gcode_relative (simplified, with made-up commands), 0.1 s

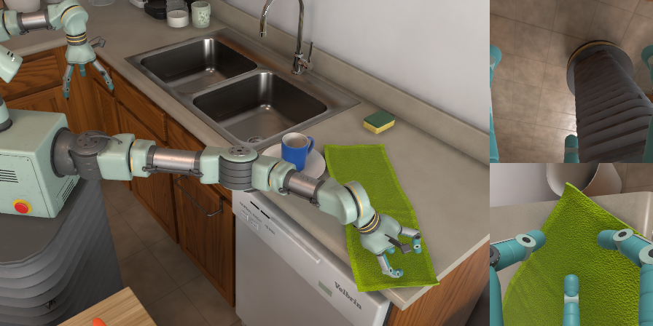R -59 -986 52, 12 -63 -76, -13 75 -64, 60, tips 0 -38 146, 33 19 147, -33 19 147. L 489 -14 130, 0 0 -100, 0 -100 0, 142, tips 0 82 147, 71 -41 147, -71 -41 147. Camera -857 -703 936, 78 9 -62, 12 -99 1

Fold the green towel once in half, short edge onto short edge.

T1 G91 G1 X-0.3 Y-0.3 Z-4.4 A0.0 B0.0 C0.0 S60.4
